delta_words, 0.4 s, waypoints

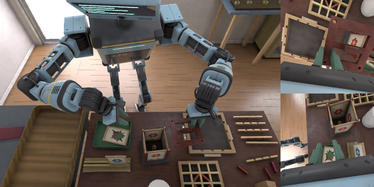R -75 689 359, 53 85 6, 10 0 -99, 31. L 245 707 341, 1 99 -14, -99 -1 -11, 21. Base. Camera 924, -1 81 59, 100 1 0

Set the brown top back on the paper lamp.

R left 81 up 11 away 11 ccw 1 tipleft 1 L left 95 down 5 near 13 tipaway 0 close 21 B500500500
